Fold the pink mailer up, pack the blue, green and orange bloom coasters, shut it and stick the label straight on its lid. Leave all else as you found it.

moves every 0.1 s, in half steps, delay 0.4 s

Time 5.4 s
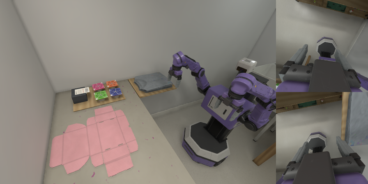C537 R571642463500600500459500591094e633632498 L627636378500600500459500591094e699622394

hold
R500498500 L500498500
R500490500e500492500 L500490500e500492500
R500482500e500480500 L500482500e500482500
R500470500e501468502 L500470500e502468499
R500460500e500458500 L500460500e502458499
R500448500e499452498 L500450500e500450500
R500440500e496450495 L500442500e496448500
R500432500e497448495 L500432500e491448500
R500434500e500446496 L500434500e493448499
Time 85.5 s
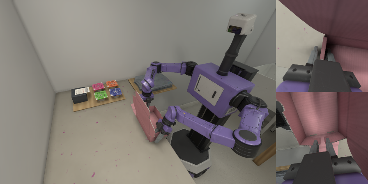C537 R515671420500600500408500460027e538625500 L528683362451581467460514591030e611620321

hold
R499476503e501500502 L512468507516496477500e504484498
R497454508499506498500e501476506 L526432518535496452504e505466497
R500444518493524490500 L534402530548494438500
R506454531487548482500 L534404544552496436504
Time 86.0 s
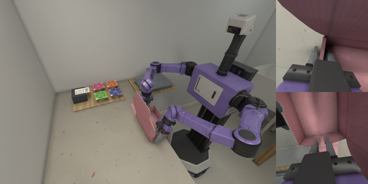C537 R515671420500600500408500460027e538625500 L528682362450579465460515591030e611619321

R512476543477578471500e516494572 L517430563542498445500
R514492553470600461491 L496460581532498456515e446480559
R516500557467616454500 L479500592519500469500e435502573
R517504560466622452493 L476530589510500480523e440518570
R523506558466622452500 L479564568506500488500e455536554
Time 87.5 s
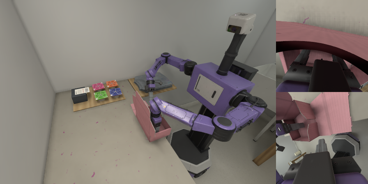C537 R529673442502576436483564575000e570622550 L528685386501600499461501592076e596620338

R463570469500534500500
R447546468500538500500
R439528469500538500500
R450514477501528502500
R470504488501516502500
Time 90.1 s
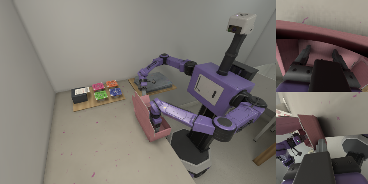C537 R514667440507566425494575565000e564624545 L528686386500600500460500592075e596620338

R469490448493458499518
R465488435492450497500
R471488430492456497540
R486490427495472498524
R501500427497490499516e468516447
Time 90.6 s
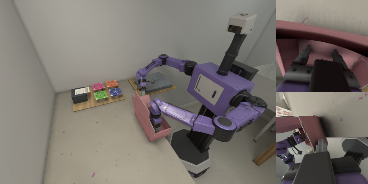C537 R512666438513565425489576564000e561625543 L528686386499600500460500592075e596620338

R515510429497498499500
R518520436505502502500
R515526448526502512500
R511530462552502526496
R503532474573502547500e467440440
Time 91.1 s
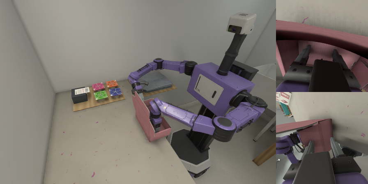C537 R509664423532561427476579556056e548628526 L528686386499600500460500592075e596620338

R494536483583508563497e467436429
R483536488581512579500e473436424
R472538493565520586496e479448428
R464548495537520593500e489472459
R462554498516514590494e494502478
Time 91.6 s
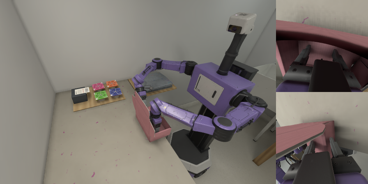C537 R512669414519583448465555576049e543624517 L528686386499600500460500592075e596620338

R469552504513504574500
R475536507516500552500
R485520510514500529500
R489508510509500514496
R490502511
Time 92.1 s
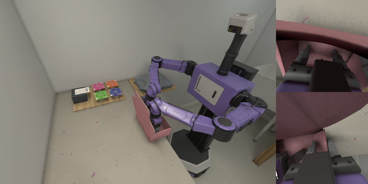C537 R507678413458589482460500592039e539616505 L528686386499600500460500592075e596620338

R489500514503502501490
R489500514503502501490
R491502509504502500490
R492502506504502500490
R495504503504502500490
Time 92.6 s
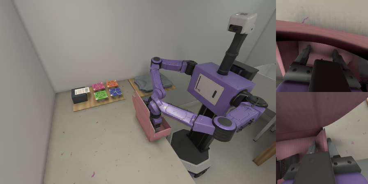C537 R506681414443581486460488591032e538617503 L528686386499600500460500592075e596620338

R495504503504500500490
R496504500504500500492
R496504500505502502492
R496504502507502501492
R495504503507502501508
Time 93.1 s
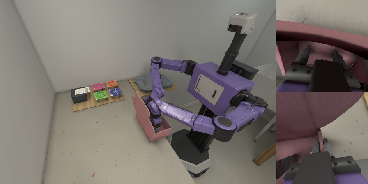C537 R505681415443581486461488591016e539617504 L528686386500600500461500592075e596620338

R495506503508502503500
R495510503506502504508
R495518503504502505508
R493526503503500505500
R493534503501500506508
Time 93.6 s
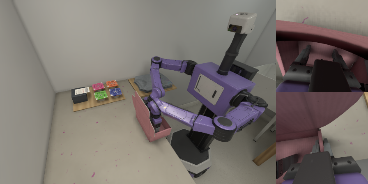C537 R505681415443581485460489591016e539617505 L528686386499600500461500592075e596620338

R493540503501500506508
R492536506
R494532505504502503508
hold
hold
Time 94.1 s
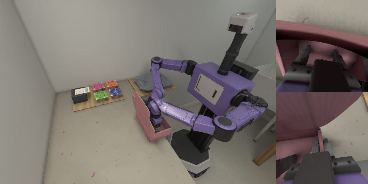C537 R505682415441579484460488591018e539617505 L528686386499600500461500592075e596620338

hold
L502506495e504506494
L504490489495500498494e504496494
L509484478487502502500
L511480466477502507480
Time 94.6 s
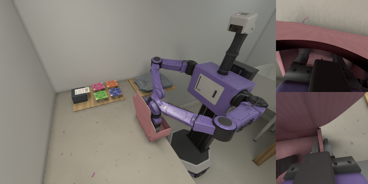C537 R505683415441579485460488591018e539618504 L528686386499600500461500592075e596620338

L513488458469504510500
L514496454466502512478
L516502450464504513500e514480482
L515502453468502513479
L513504458477502508500
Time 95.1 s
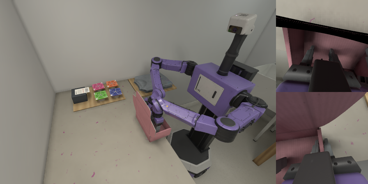C537 R505683415441579485460488591018e539618505 L531683382497600491461507592051e597618336

L511504466486500504494
L507506472
L507506477497500499500
L501506484
hold
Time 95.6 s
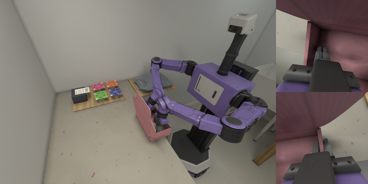C537 R505683415441580485460488591018e539618505 L534682373488595471461522590006e600613333

hold
R492516502491502500490 L493502503516500506500
R493506499480502496500 L487500515530500512500e529522464
R488500499480500494500 L478498519538500515500e529528464
R480498496488500497493 L472498515531500514500e521530475
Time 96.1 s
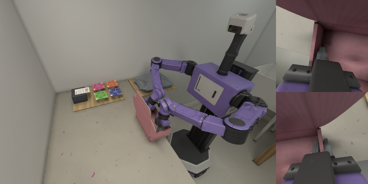C537 R505683415441580485460488591018e539618505 L536683370487594469462524589000e602612330

R464498490496500500493 L464498504519500508500
R456498481499500498493 L461500492
R454498478501500497493e492506473 L460502486
R458500482 L464504484
R473502489501500497500 L472512487
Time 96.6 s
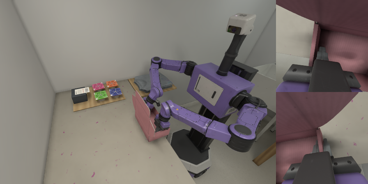C537 R503683415446581477461500592013e540619509 L532682372479597487460503592000e606616325

R487504495 L483520492
L492524497
R500504500500502500517 L496520497
L499516498
R500504500
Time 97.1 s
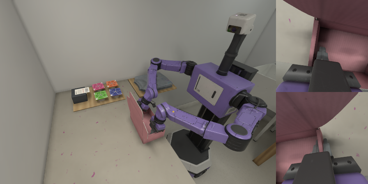C537 R495682411447582477461500592013e539619505 L525683370479597490460501592000e605618327

hold
R503498501502500495500
R518466509507498477500
R536430520508498456504
R544404532507500444500e508450523
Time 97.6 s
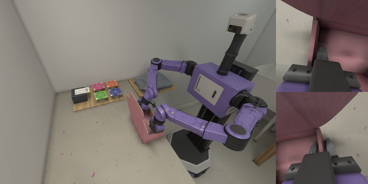C537 R495683411447582478461500592030e539619504 L524685370478597490460501592000e604619327

R539404546499510443508e513460536
R510420568484530457500
R480440589468554475500
R452458609458574491500
R437470618452586501505e562516621
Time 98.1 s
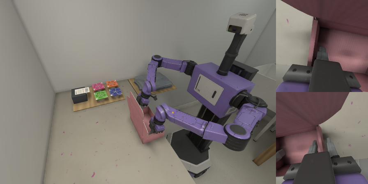C537 R501671415467592481462506592042e539614506 L524685370478597490460501592000e604619327

R428482620453588504500e566526612
R423492618454586506500
R420506617456582505500
R418516616457578507500
R415524615459576506500
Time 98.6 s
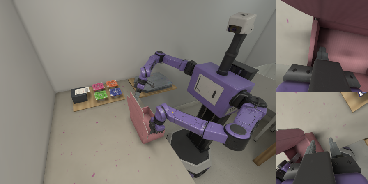C537 R496660433471591471500531595047e547611525 L524685370478597490461501592000e604619327

R414528614459574506500
R413532612461574505500
R417530606463570506500
R440522575474550506500
R468512540
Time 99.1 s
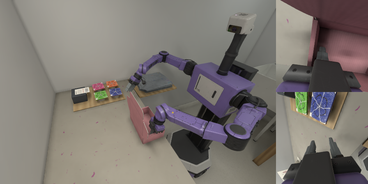C537 R478661461445577468552561559047e560617542 L524685370478597490461501592000e604619327

hold
hold
hold
hold
hold
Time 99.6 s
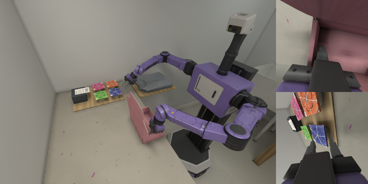C537 R465666478432569476566572522047e565619546 L524685370478597490460501592000e604619327

hold
R496500497
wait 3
R481520493
R466536489
R452552487
R451550486e465512468 Le499506498
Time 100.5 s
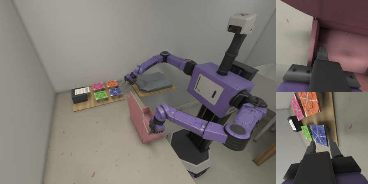C537 R465666478432569477565572522047e565619546 L524685370478597490460501592000e604619327

R456546487
R464536490
R478522495
R488512497500500500488
hold
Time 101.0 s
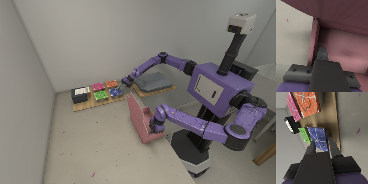C537 R458673475432569477566572522047e559619542 L524685370478597490460501592000e604619327

hold
R496506497499500498497
hold
hold
R497504499502498499490
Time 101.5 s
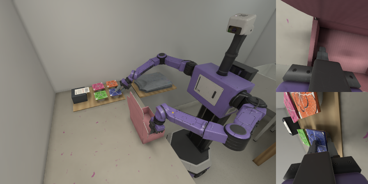C537 R455676475431569476565572522035e556621538 L524685370478597490460501592000e604619327

R502494499502498499490
R505492502502500495490
R503478501502500495490
R497476499502500495490
R489470496502500495490
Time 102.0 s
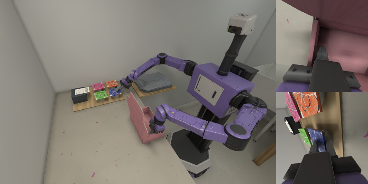C537 R455675475431568476564574522028e557621539 L524685370477597490460500592000e604619327

R487468495502500495491
R496458497502500495492
R512446503501498497494
R533436504501492497495 L497514499
R547430500499484498500 L499514498
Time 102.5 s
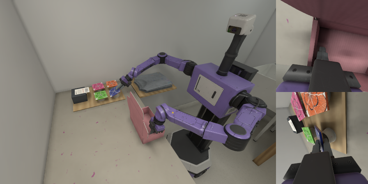C537 R454669474431568476564573522013e557619539 L524685370478597490460501592000e604619327

R567436482500462500500
R584444467500440500500
R602452449499418503500
R610458439496406502500
R610466424498402501500
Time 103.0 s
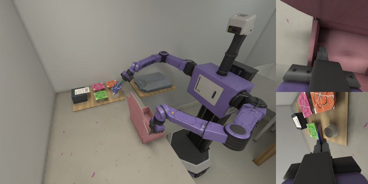C537 R459657475433569472564572526008e560617542 L524685370478597490460501592000e604619327

R599472411498406501500
R586480395503412501500
R573490384504420500500e440488453
R561498372509426500500e424486432 Le497512499
R553504364509432500500e415490414
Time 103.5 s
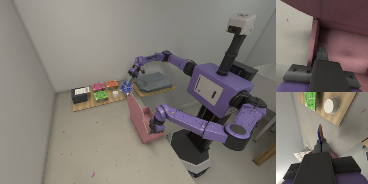C537 R481648463460568439538573557008e569618549 L524685370478597490460501592000e604619327

R547508361509436500500e415488401
R547508361511438499500e421488389
R545508361511438499500e424486372
R544508369512442501500e436490369
R529506407507458501500
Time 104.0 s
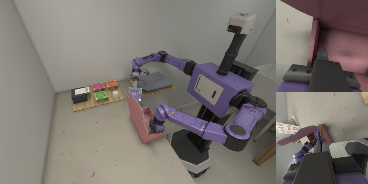C537 R496646438498572430500570572008e556615538 L524685370478597490460501592000e604620327

R516504450
hold
R498500501
hold
hold
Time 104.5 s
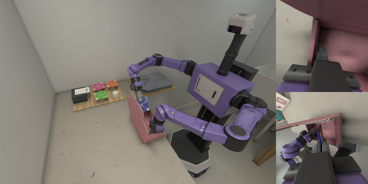C537 R505648412525577441470564571008e541613513 L524685370478597490460500592000e604620327

hold
hold
R496502502
hold
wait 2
R509522467503500501500
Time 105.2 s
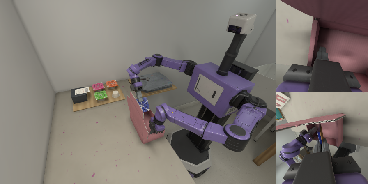C537 R505648412525577441470564570008e541613511 L524685370478597490460501592000e604620327

R523542436505500502500
R535558410508500503500
R535560406511500504500e485508432
R534558413509500505500e487514435
R531556421506500504500
R527552430
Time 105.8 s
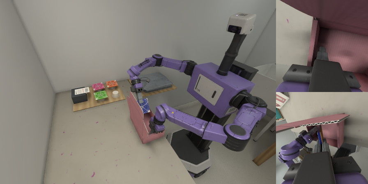C537 R507650408525578442469563571008e540613509 L524685370478597490460501592000e604620327

R523552441503500501500
R516548455
R511542468
R504528480
R500514491500502500510
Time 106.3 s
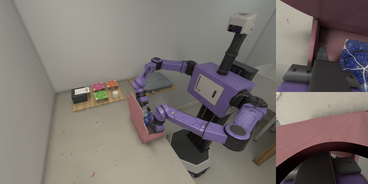C537 R514662390523582447468558575008e537615495 L524685370478597490461501592000e604620327

R498506496500502500507
hold
hold
R497504499
R495504504
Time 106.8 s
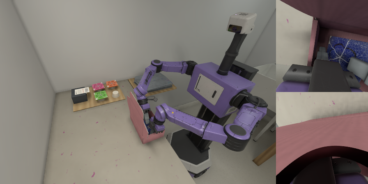C537 R517670383523582447468557575014e537617489 L524685370478597490461501592000e604620327

R494506510500500500506
R492508511
R492510511500500500512
R494516510
R494522510500500500512
R494528510e500518509
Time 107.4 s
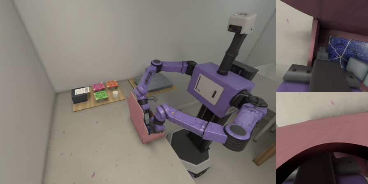C537 R517670384522582447468557576021e537617490 L524685370478597490461501592000e604620327

R494530510499500498510e500520509
R494530510e501522506
R492528511500500500506
R492524511
R491520513
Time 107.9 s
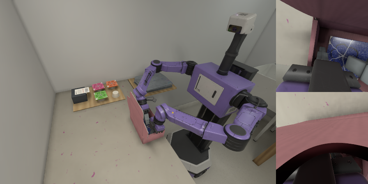C537 R516674387522582447468557575054e537619491 L524685370478597490460501592000e604620327

R490512520
R488504526
R490500520
R492500511
hold
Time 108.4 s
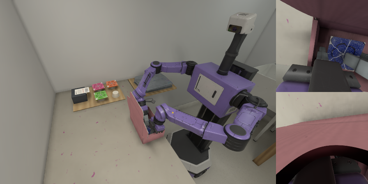C537 R514679389522582447468557575060e537622493 L524685370478597490461501592000e604620327

hold
hold
R493472514
R486442531
R478418552499502498500e507468548
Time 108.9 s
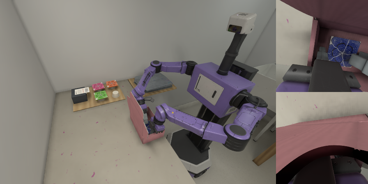C537 R513679392522582447468557575060e537622496 L524685370478597490461501592000e604620327

R474416567496506497500e512470563
R468420586495514498500e519480582
R462426602493522499484
R455444614491536500500
R446464620489552501494
R439484624486568504500
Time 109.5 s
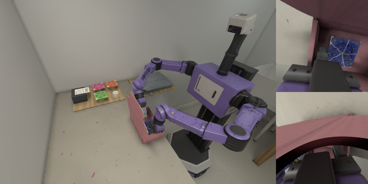C537 R510668400522582446469558575060e538617503 L524685370478597490461501592000e604620327

R433496625485580505500e580510623
R429504626484582508500e583518609
R429510626483578506500e581522592
R429514626486570507500
R431516626487562506500
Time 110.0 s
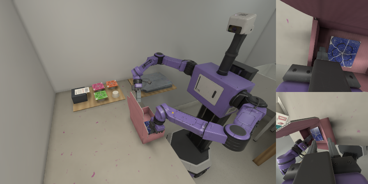C537 R501657423503578437491563577038e548614526 L524685370478597490461501592000e604620327

R431518626491554504500
R431520626491548504500
R432522627493546503500
R432522627493544503500
R432522627493544503500
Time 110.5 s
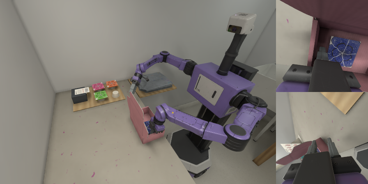C537 R486658451463569438528572564038e564618546 L524685370478597490461501592000e604620327

R432522627493542503500
R432522627491544504500
R432522627491544504500
R432522627493544503500
R436520621493540503500
